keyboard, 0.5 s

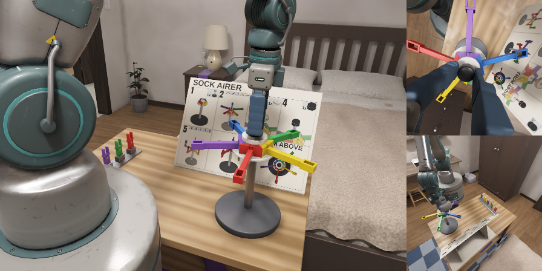R 128 288 642, -1 100 0, 27 0 96, 33. Camera 543, 1 44 90, 100 -1 0

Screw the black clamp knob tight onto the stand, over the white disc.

> d10 s12 k1 e59 x6
